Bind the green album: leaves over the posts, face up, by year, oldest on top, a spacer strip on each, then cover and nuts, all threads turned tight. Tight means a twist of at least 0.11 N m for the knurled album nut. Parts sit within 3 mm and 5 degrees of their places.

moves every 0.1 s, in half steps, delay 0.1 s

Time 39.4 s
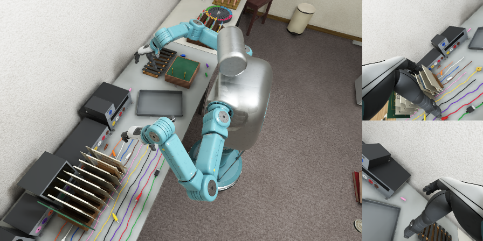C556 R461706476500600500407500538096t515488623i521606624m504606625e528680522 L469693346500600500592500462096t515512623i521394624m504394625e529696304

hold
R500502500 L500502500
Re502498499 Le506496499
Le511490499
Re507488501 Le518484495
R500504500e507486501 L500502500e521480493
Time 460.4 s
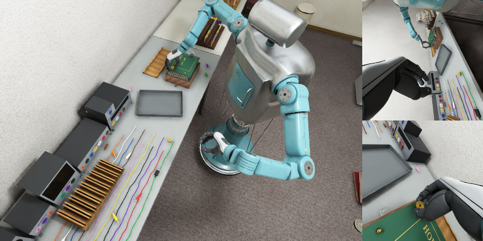C556 R498746517500600500400500497016t516530624i524561626m506562625e558672578 L534703351433573512505521402015t515468625i524438625m506438626e629700327

R501500502503600501500
R501500502504600498500t501514496i499491497
R501500502504592498500
R501500502502574499500
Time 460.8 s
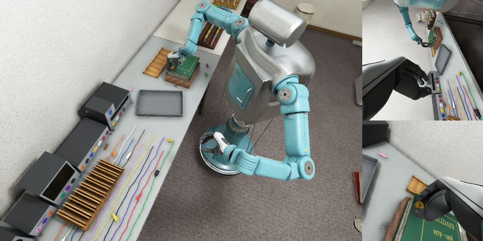C556 R498746517499600499423500564016t516530624i524561626m506562625e543679568 L534703351433573512505521402015t515468625i524438625m506438626e629700327

R500500500502550499500
R500500500502524499500
hold
hold
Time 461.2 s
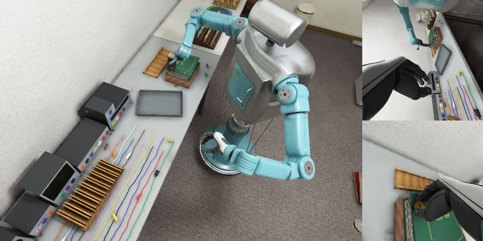C556 R498746517500600500453500588016t516529624i525560625m506562625e536683560 L534703351433573512505521402015t515468625i524438625m506438626e629700327

Rt501512497i498493498m500494498
Rt500505499i499497499m500497499
Rt500499500i500501500m500501500
Rt500499500m500501500
Rt500499500i500502500m500502500
Rt500498500i500502500m500502500
Rt500497500i500504500m500504500
Rt500497500
Rt500499500i500504500
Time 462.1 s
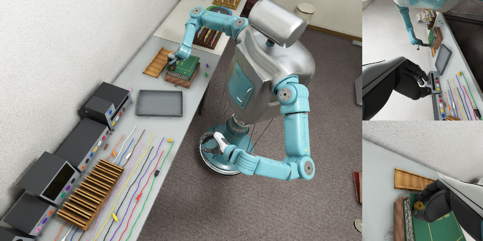C556 R498746517500600500453500588024t515525625i525564626m506566625e536683560 L534703351433573512505521402015t515468625i524438625m506438626e629700327

hold
Rt500501500i499502500
R502500499500482500500
R502500499500460500500
R502500499500432500500
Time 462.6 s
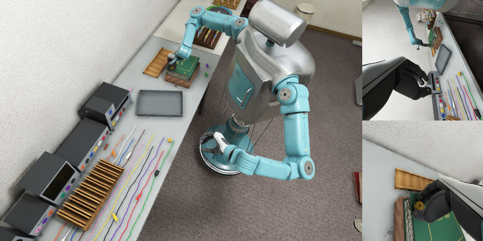C556 R498746517500600500449500586027t515525625i524568626m506567625e536682561 L534704351433573512505521402015t515468625i524438625m506438626e629700327

R502500499499408498500
R501500502499396498500
R501500502498392501500
R502500499498392501500
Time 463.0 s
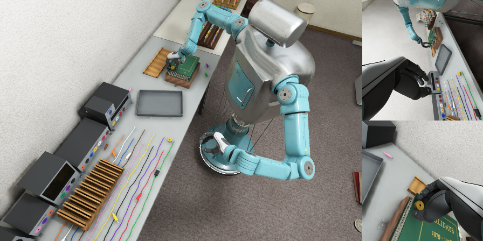C556 R498746517501600501409501541027t515525625i524568626m506567625e548677572 L534703351433573512505521402015t515468625i524438625m506438626e629700327

R502500499497396499500
R501498502497408499500
R499498503498424501500
R498498501498434501500
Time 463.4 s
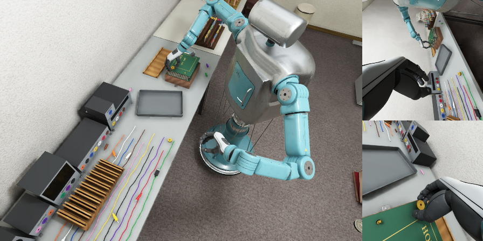C556 R499747517501600501405501468027t515525625i524568626m506567625e561670579 L534703351433573512505521402015t515468625i524438625m506438626e629700327

R498500501498438501500
R496500502500438500500
R496500502500438500500
R500500500500436500500
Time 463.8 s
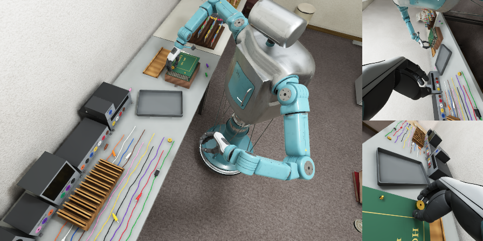C556 R499746517500600500430501429027t515526625i524568626m506567625e563669580 L534703351433573512505521402015t515468625i524438625m506438626e629700327

R502500499500430500500
R501498497500420500500
R499498498498410501500
R499500498498400501500e437520464
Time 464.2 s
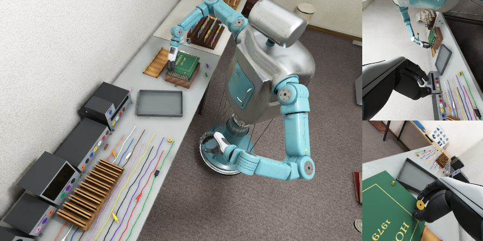C556 R499746518500600501474501404027t515526625i524568626m506567625e557672577 L534703351433573512505521402015t515468625i524438625m506438626e629700327

R499500498500394500500
R497498499500392500500
R500502500502392499500
R500502500502392499500
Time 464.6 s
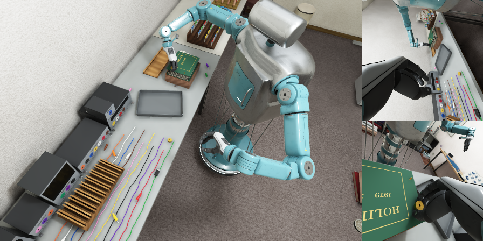C556 R498746517500600499547499412027t515526625i524568626m506567625e543677568 L534703351433573512505521402015t515468625i524438625m506438626e629700327

R500502500503392501500e441508437
R500500500503392501500
R500500500503400501500t500505500i500495500m500495500
R501502502503420501500t500506500i500494500
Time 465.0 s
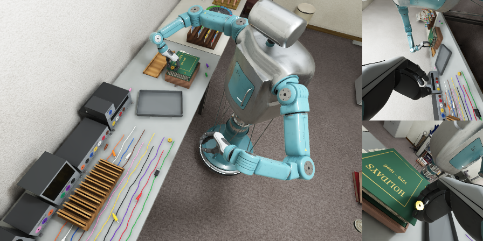C556 R498746517500600499596500471027t515526625i524568626m506567625e531679555 L534704351433573512505521402015t515468625i524438625m506438626e629700326

R501502502500446500500i500494500m500495500
R501500502500474500500t499500500i500494500m500495500
Rt500502499i500498499m500499499
Rt500509498i500497499m500498499
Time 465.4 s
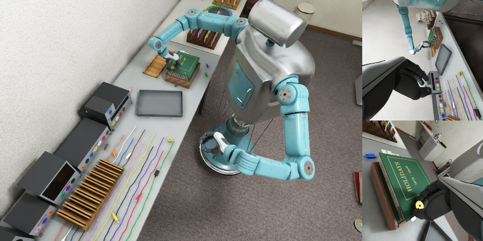C556 R498746517500600499599500513019t516528625i524562626m506562626e527680551 L534703351433573512505521402015t515468625i524438625m506438626e629700326

Rt501515496i499496498m500496498
Rt501518495i499494498m500494498
Rt501516495i499493498m500494497
R502500499500506500500m500493497
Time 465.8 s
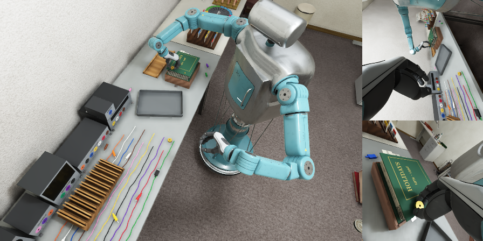C556 R498746517500600500599500513017t516530624i524561625m506562625e527680551 L534704351433573512505521402015t515468625i524438625m506438626e629700326

R502500499500524500500
R503500501500550500500t500515496e512494518
R503500501500576500500
R502500499500592500500
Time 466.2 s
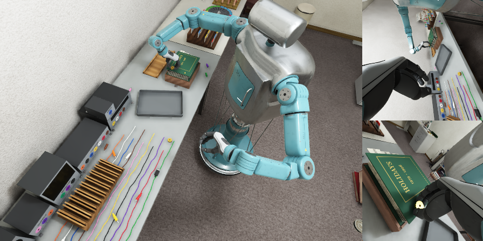C556 R498746517500600500599500488016t515530624i524561625m506562625e529680552 L534703351433573512505521402015t515468625i524438625m506438626e629700327

R502500499500598500500
R502500499500598500500t503516495
R502500499500598500500
R499500498498600501500
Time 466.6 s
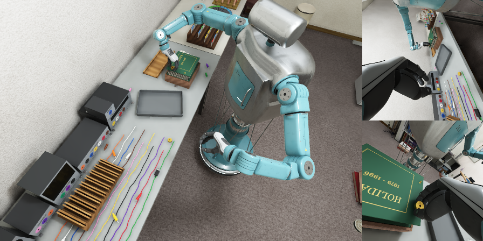C556 R499746517500600501567501426016t514529624i524560625m506562625e537679563 L534704351433573512505521402015t515468625i524438625m506438626e629700327

R499500498498600501500
R500500500498598501500
R500500500500598500500
R500500500500594500500
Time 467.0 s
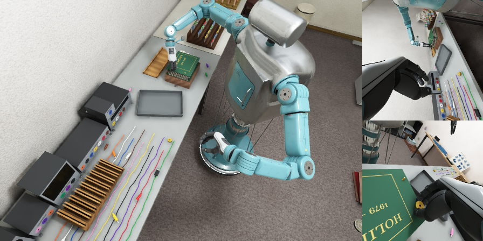C556 R498746517500600501501501400016t515530624i524561625m506562625e551675574 L534703351433573512505521402015t515468625i524438625m506438626e629700327

R500500500498582501500
R500500500498570501500
R500500500500566500500
R500500500500564500500
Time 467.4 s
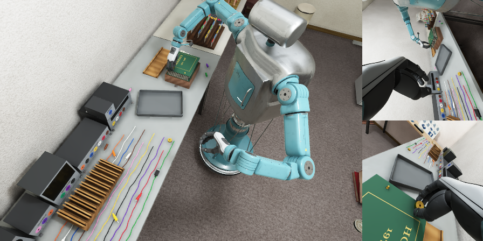C556 R498746517500600501446500416016t515530624i524561625m506562625e560670579 L534703351433573512505521402015t515468625i524438625m506438626e629700327

R500500500500562500500
R500502500500564500500
R500502500500570500500
R499500498500574500500
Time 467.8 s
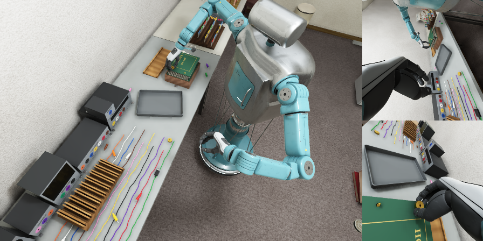C556 R499746517500600500414500450016t515530624i524561625m506562625e563669580 L534703351433573512505521402015t515468625i524438625m506438626e629700327

R497500499500582500500
R498500501500592500500t504515496i498493498
R498500501500598500500e435530465
R498500501500600500500
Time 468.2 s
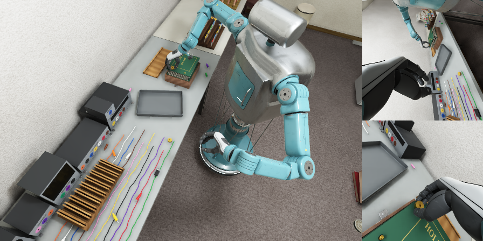C556 R498746517500600499400500509016t516530624i524561626m506562625e557673577 L534703351433573512505521402015t515468625i524438625m506438626e629700327

R498500501503600501500
R498500501504600498500
R498500501502590499500
R500500500502570499500
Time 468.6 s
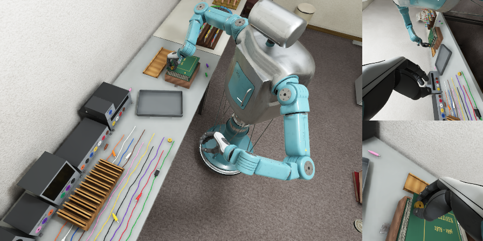C556 R498746517500600499431501572016t516530624i524561626m506562625e542680567 L534703351433573512505521402015t515468625i524438625m506438626e629700326

R500500500502544499500
R500500500502520499500
R500500500502506499500
hold
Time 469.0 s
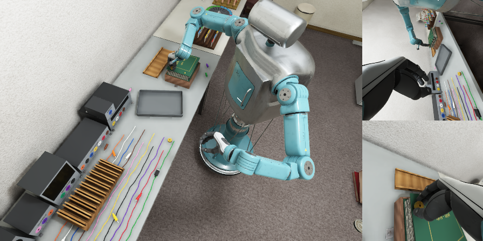C556 R498746517499600500453500588016t516530624i524561626m506562625e536683561 L534703351433573512505521402015t515468625i524438625m506438626e629700326

hold
Rt501508498i499496499m500497499
Rt499500500i500499500m500499500
Rt500499500i500501500m500501500
Rt500499500i500502500m500502500
Rt501498500i500503500m500503500
Rt500498500i500503500m500503500
Rt500496500i500503500m500503500
Rt500498500i500504500
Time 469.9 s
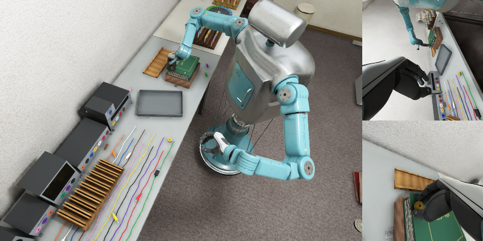C556 R498746517500600500453500588025t516526625i524565626m506566625e536683561 L534703351433573512505521402015t515468625i524438625m506438626e629700326

Rt499500500
Rm500501500
R500500500500488500500
R502500499500468500500
R502500499500442500500i500499500
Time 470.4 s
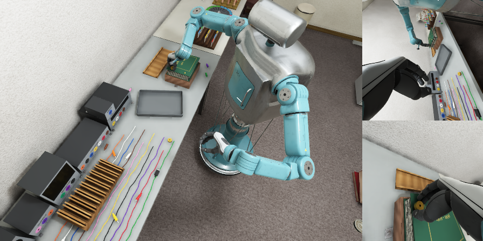C556 R498746517500600500447500585027t515526625i524568626m506568625e536683561 L534704351433573512505521402015t515468625i524438625m506438626e629700326

R502500499499414498500
R501500502499398498500
R501500502500392500500
R500500500498392501500
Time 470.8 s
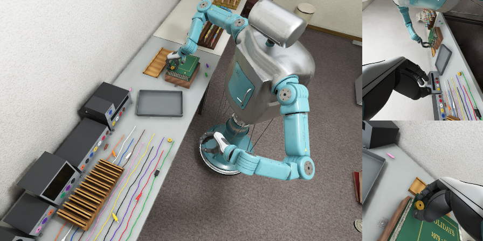C556 R498747517501600500407501537027t515526625i524568626m506568625e547678571 L534703351433573512505521402015t515468625i524438625m506438626e629700326

R502500499498394501500
R501498502498404501500
R499498503497420499500
R498498501497432499500
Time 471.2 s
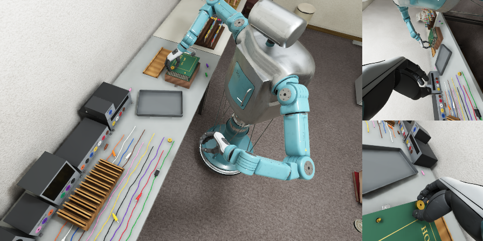C556 R499747517500600501406501465027t515526625i524567626m506568625e561671579 L534703351433573512505521402015t515468625i524438625m506438626e629700326

R498500501498436501500
R498500501500438500500
R498500501500438500500
R500500500500438500500
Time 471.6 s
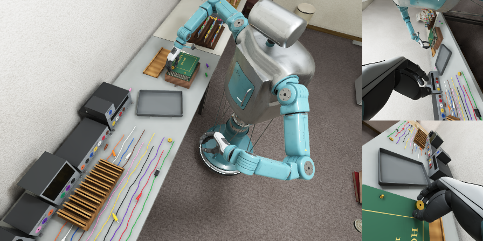C556 R499747517501600500432501427027t515526625i524567626m506568625e563669580 L534703351433573512505521402015t515468625i524438625m506438626e629700326

R500500500500432500500
R500500500500422500500
R499498498498414501500e454518477
R501500497498404501500
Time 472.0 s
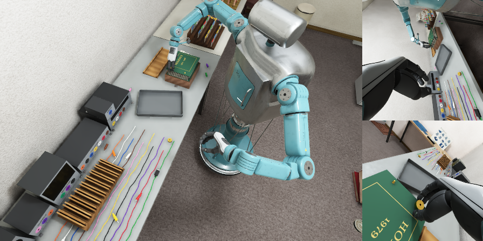C556 R499747518500600501477501403027t515526625i524567626m506568625e558672578 L534703351433573512505521402015t515468625i524438625m506438626e629700326

R499498498500396500500
R500502500502392499500e425522445
R499500498500392500500
R499500498500392500500
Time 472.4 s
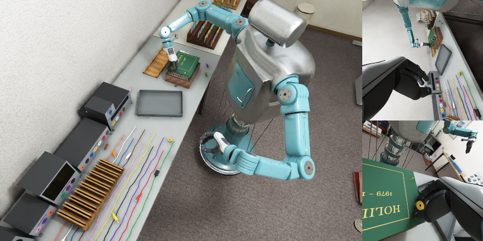C556 R498746517500600500550500414027t515526625i524567626m506568625e544677569 L534703351433573512505521402015t515468625i524438625m506438626e629700327

R500502500503392501500
R498502501503392501500e446506438
R498500501503394501500t500504500i500495500m500497500
R501500502503414501500t500506500i500493500m500495500
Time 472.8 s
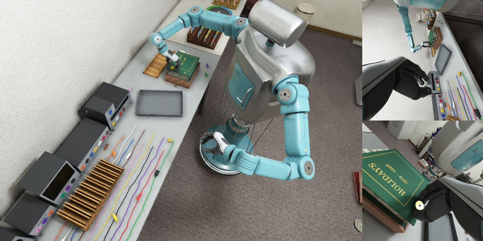C556 R498746517500600499597500475026t515526625i524567626m506568625e531679556 L534704351433573512505521402015t515468625i524438625m506438626e629700327

R503502501502438499500t500506500m500495500
R501502502500466500500t500501500i500493500m500495500
Ri500498499m500495500
Rt500507498i499496498m500498499
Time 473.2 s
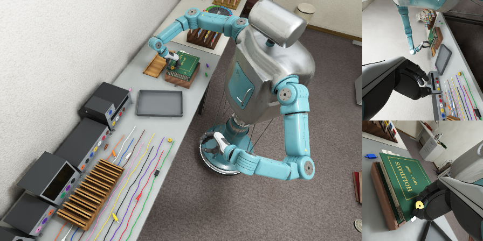C556 R499746517500600499599500514019t516528625i524561627m506563626e527680551 L534703351433573512505521402015t515468625i524438625m506438626e629700327

Rt500514497i499495498m500497498
R500500500t501519495i498492498m500495497
hold
R502500499500502500500i498491497
R502500499500520500500m499494497
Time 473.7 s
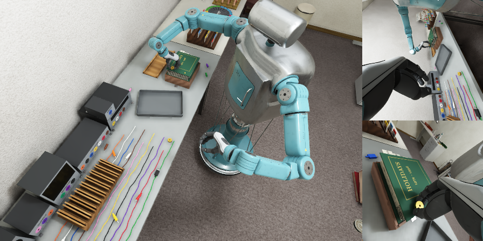C556 R498746517500600500599500513017t516529625i524561626m507562625e527680551 L534704351433573512505521402015t515468625i524438625m506438626e629700327

R502500499500542500500
R502500499500568500500
R502500499500588500500e528494539
R502500499500596500500
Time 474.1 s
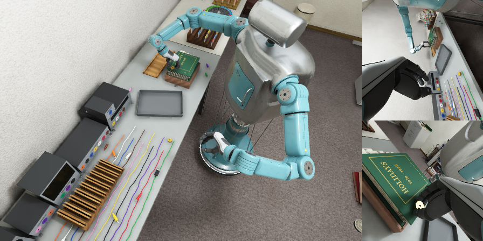C556 R499746517500600500597500476016t514530625i524560626m506562625e530680554 L534703351433573512505521402015t515468625i524438625m506438626e629700327

R502500499500598500500
R499500498500598500500
R499500498500598500500
R500500500498598501500
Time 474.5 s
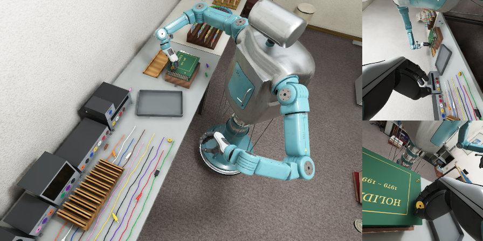C556 R499746517500600501557501418016t514530625i524560626m506562625e539678565 L534703351433573512505521402015t515468625i524438625m506438626e629700326

R499500498498598501500
R499500498498600501500
R497500499498598501500
R498500501500586500500
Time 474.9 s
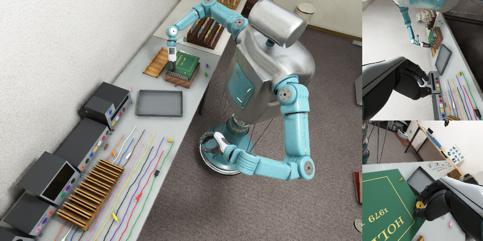C556 R499746517500600501488501401016t514530625i524561626m506562625e553674575 L534703351433573512505521402015t515468625i524438625m506438626e629700326

R498500501500572500500
R498502501498566501500t504516495
R498500501498564501500
R498500501500564500500
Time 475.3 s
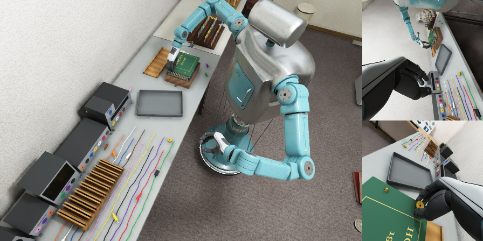C556 R499746517500600501439500421016t514531625i524561626m506563625e561670579 L534703351433573512505521402015t515468625i524438625m506438626e629700326

R499502498500564500500
R500500500500568500500
R498500501500572500500
R498500501498578501500
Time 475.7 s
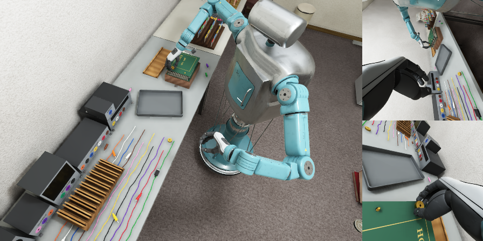C556 R499746517501600501409501458016t515531625i524561626m506563625e562669580 L534703351433573512505521402015t515468625i524438625m506438626e629700326

R498500501500588500500
R496500502500596500500e439528467
R496500502501600502500
R496500502501600502500
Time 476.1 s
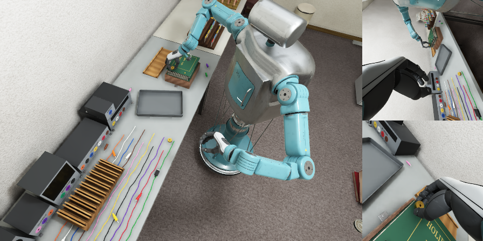C556 R498746517500600500402501521016t515530625i524561626m506563625e554674576 L534703351433573512505521402015t515468625i524438625m506438626e629700326

R498500501500600500500
R499500503502594499500
R501500502502576499500e451520451
R501500502502554499500
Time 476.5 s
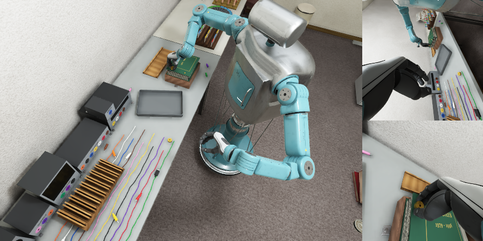C556 R498747517500600500438500579016t515530625i524561626m506563625e540681565 L534704351433573512505521402015t515468625i524438625m506438626e629700327

R501500502500528500500
hold
hold
Rt503514496m500495498
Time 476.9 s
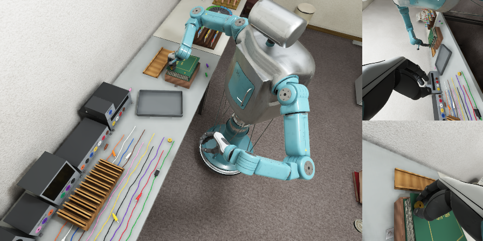C556 R498746517499600500454500589016t515530625i524561626m506562625e536683561 L534703351433573512505521402015t515468625i524438625m506438626e629700327

Rt501506499i499496499m500498500
Rt500499500i500501500m500501500
R500500500
Rt500499500i500502500m500502500
Rt500498500i500502500m500502500
Rt500496500i500504500m500504500
Rm500503500
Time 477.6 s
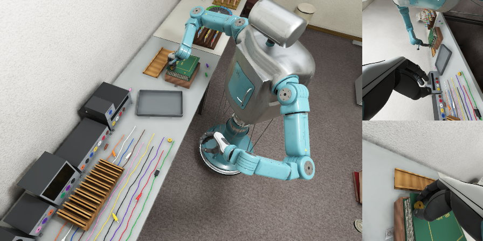C556 R498746517500600500453500588021t515528625i524564626m506565625e536683560 L534703351433573512505521402015t515468625i524438625m506438626e629700327

Ri500504500m500501500
Rt500500499m500501500
hold
R500500500500484500500
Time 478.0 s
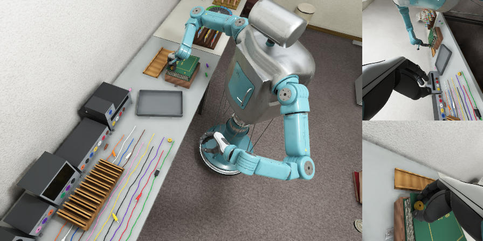C556 R498747517500600500453500588028t515525625i524568626m506567625e536683561 L534703351433573512505521402015t515468625i524438625m506438626e629700327

R502500499500462500500t500501500i499500499m501500500
R502500499500434500500
R502500499500410500500
R501500502500396500500
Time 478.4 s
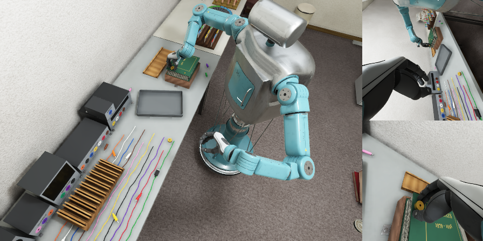C556 R498747517500600500426500567027t515526624i523568625m507568625e540681565 L534703351433573512505521402015t515468625i524438625m506438626e629700327

R503500501500392500500
R503500501500392500500
R501500502499394498500
R499500503497406499500
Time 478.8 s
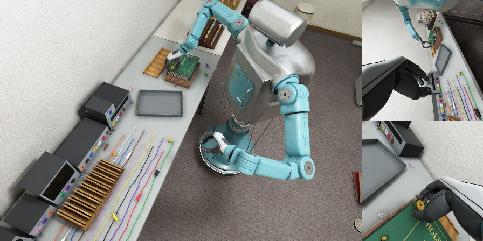C556 R499747517501600501400501495027t515526624i523568625m507568625e556673577 L534703351433573512505521402015t515468625i524438625m506438626e629700327

R498498501498424501500
R498498501498434501500
R498500501497436499500
R498500501500438500500
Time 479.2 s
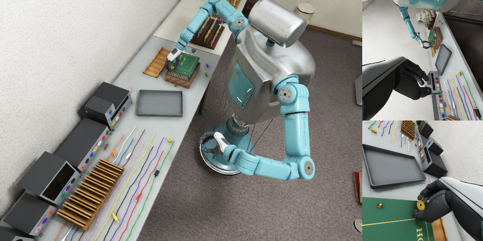C556 R499747517501600500418501442027t515526624i523568625m507568625e563669580 L534704351433573512505521402015t515468625i524438625m506438626e629700327

R498500501500438500500
R500500500500438500500
R500500500500430500500
R499498498500420500500
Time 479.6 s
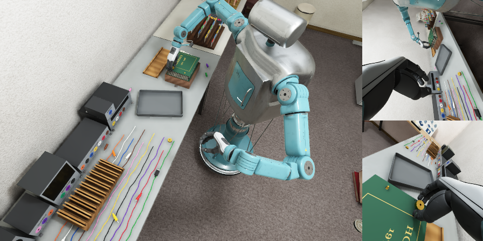C556 R499747518500600501452501412027t515526624i523568625m507568625e561670579 L534703351433573512505521402015t515468625i524438625m506438626e629700327

R499498498498412501500
R499500498498402501500e437520464
R501500497500394500500
R499498498500392500500
